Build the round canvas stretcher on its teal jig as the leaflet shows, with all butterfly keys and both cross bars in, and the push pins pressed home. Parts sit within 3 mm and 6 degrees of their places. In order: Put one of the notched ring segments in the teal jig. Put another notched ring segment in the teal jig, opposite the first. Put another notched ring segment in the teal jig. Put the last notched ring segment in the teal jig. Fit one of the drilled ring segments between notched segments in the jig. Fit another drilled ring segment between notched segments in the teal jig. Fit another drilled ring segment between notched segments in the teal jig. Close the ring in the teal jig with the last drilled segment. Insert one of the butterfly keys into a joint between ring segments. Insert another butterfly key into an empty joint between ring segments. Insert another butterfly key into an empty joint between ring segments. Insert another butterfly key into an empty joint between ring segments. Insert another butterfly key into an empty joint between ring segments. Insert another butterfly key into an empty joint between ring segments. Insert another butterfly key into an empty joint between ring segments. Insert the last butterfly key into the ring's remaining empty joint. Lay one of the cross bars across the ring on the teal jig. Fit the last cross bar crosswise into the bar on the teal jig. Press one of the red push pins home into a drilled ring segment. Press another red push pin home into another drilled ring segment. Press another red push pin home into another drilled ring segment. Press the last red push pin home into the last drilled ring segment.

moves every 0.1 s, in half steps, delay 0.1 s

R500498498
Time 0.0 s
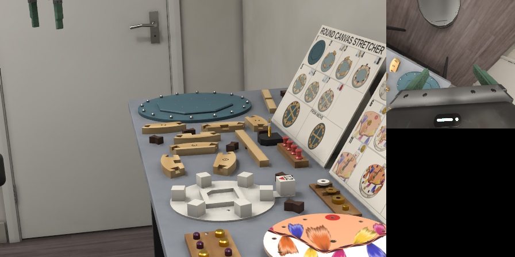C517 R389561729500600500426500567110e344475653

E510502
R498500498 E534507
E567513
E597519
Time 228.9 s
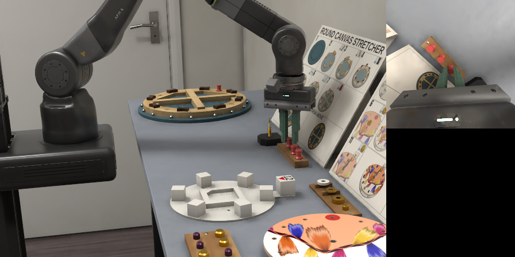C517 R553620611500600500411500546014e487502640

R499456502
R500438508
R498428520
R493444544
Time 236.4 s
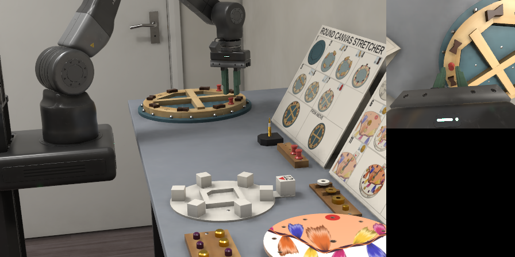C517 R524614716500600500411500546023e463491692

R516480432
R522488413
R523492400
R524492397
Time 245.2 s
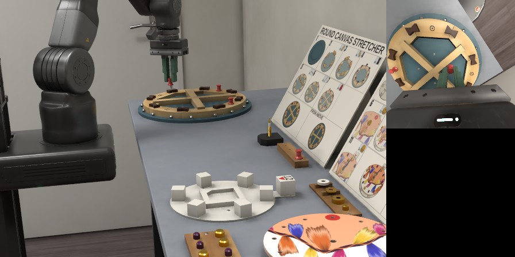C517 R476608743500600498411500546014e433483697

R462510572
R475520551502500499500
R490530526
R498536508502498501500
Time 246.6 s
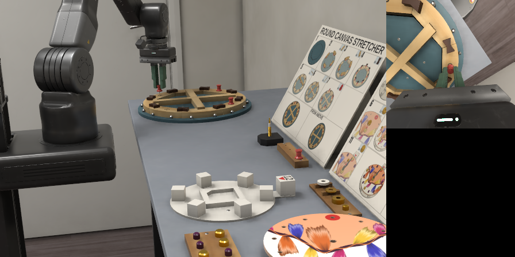C517 R468617758500600500411500545014e433488709

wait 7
R499498498
hold
hold
hold
R501500498
R500504500
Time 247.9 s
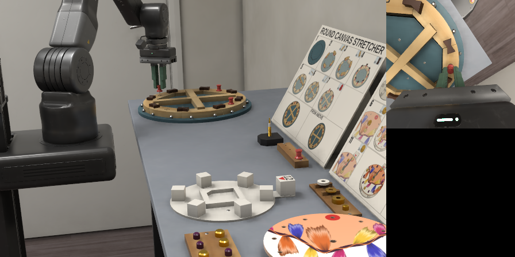C517 R469617758500600500411500545014e433488708

R500506500
R501508498
R501508498
R499506498
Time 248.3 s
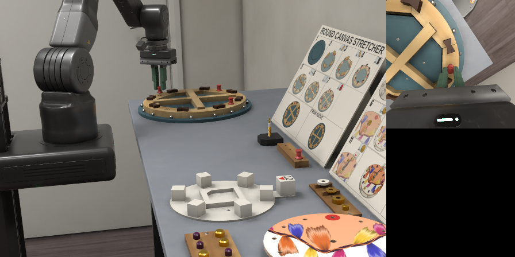C517 R469619758500600500411500545014e434489710

R499506498
R499508498
hold
hold
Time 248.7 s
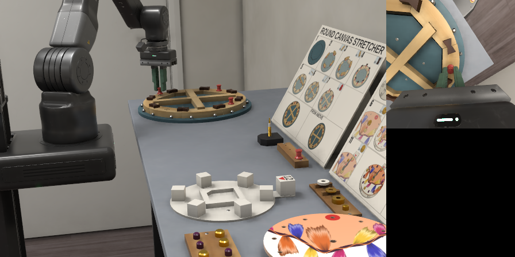C517 R469619758500600500411500545014e434489710

hold
R499510498
R499514498
R499518498
R499522498
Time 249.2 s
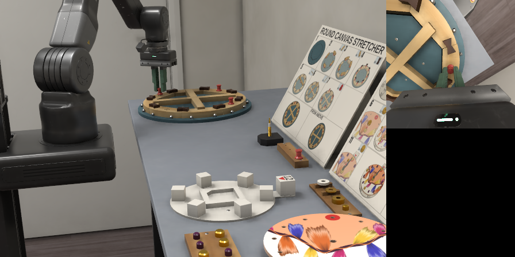C517 R469620758500600500411500545014e434490710

R499518498
hold
R499506498
R499500498
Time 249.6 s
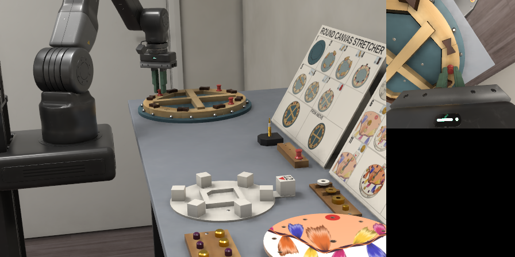C517 R469621758500600500411500545014e434490711

R499498498
hold
hold
hold
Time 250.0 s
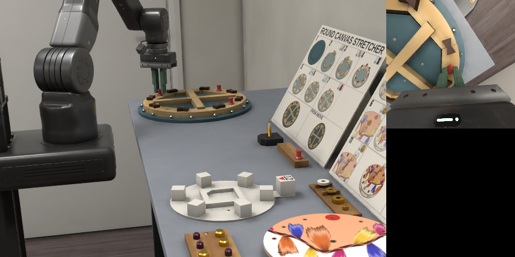C517 R469621758500600500411500545014e434490711

hold
R501498498500500500510
R501498498500500500509
hold
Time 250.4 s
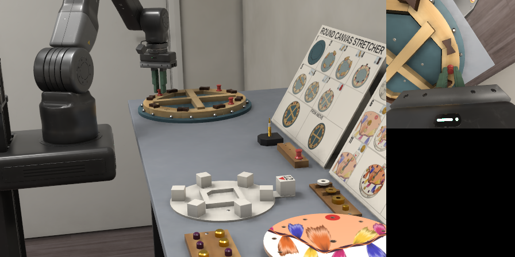C517 R469621758500600500411500545014e434490711

hold
hold
hold
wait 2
R499486498
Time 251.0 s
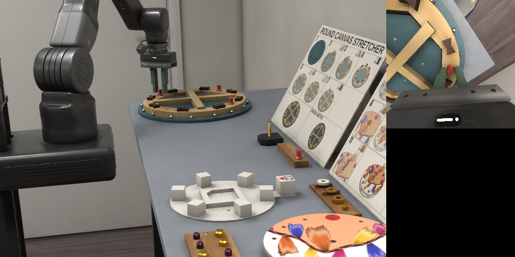C517 R469621758500600500411500545023e434490711

R499472496
R503460490
R508458479500500500503
R519472456
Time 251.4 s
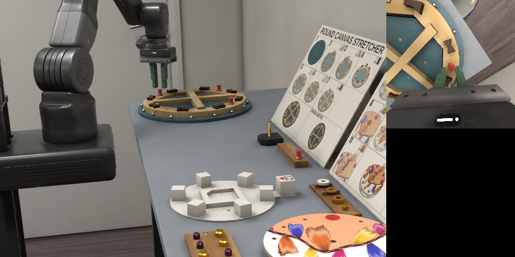C517 R469615757500600500411500545023e433488707

R532490432
R542498414
R547500405
R548500402500502500500
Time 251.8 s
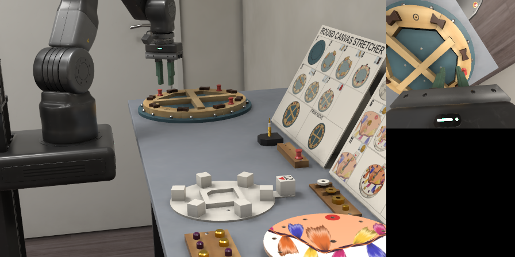C517 R477612741500600500411500545026e436483696

R548498402
R548498400
R548498400
R548498402
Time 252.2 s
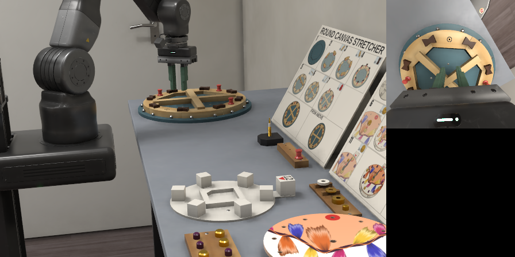C517 R486612722499600500411499546026e440481688

R548498402
R548498402
R548498402
R548498402496500499500
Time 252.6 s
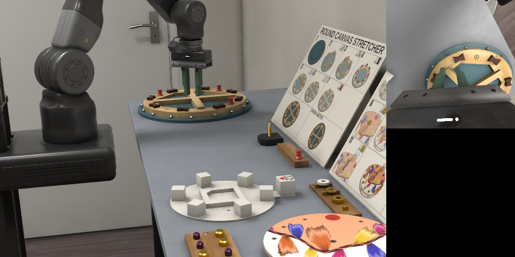C517 R498611698499600501411499546026e446480677

R548500400
R550500402
R550498402
R550498402
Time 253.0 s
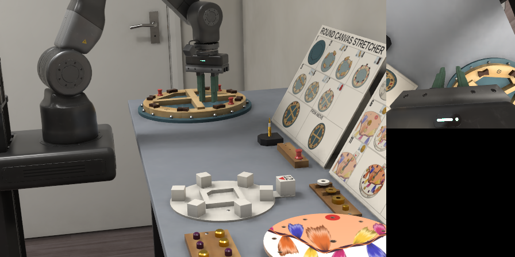C517 R509611676499600500411500546026e453481670

R550498402
R550500402
R550500402
R550500402
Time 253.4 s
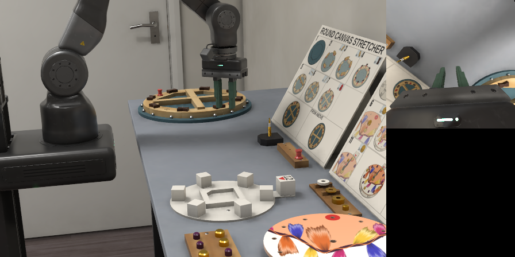C517 R520611655500600500411500546026e461483661

R551498405
R551500405
R551500405
R551500405
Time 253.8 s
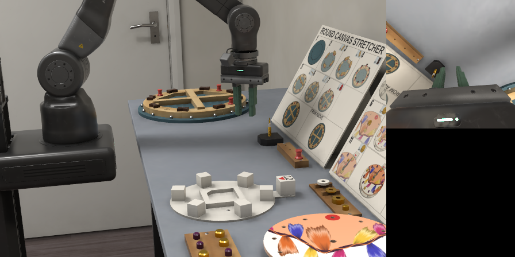C517 R530611636500600500411500546026e468487654

R551500405
R551500405500500500500
R553500407
R552500409
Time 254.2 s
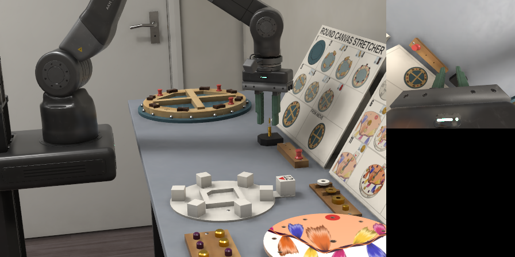C517 R542612614499600500411499546026e477493643

R546500414
R536506434
R528512456
R514518479
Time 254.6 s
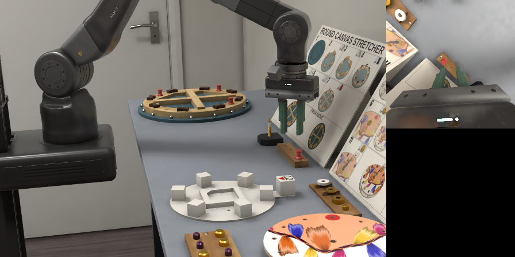C517 R552613596499600500411499546026e485502633

R506520495
R502514501501500498500
R501508502
R499504502
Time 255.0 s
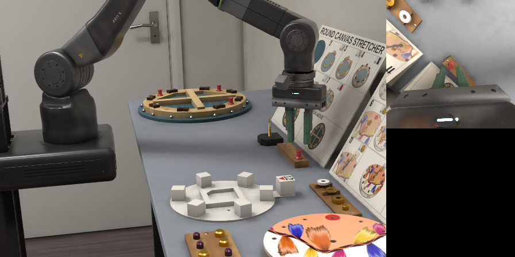C517 R555617593500600500411500546026e489506631

hold
hold
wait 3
R496498505
hold
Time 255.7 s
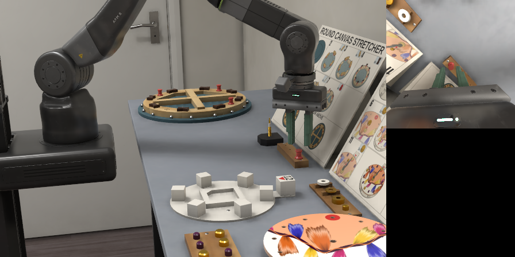C517 R555617593500600500411500546026e489506631

R497496503
hold
hold
R498508501
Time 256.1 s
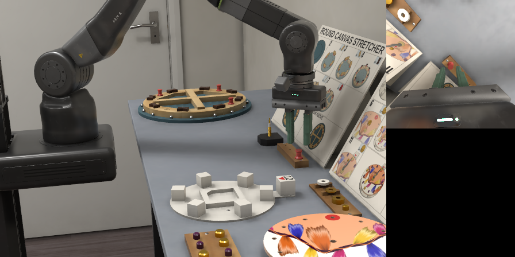C517 R555617593500600500411500546026e489506631

R498518501
R498522501
R498520501
R498514501
